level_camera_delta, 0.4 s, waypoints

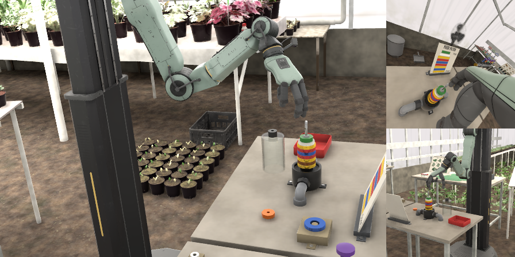R 255 565 1504, 0 100 1, 33 1 -95, 89, tips 19 2 149, 31 110 150, 8 111 149, -13 49 79. Base. Camera 815, -3 37 93, 100 9 0

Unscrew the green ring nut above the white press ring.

R530518457499503500501t500500500i500500500m500500500r500500500 B500500500
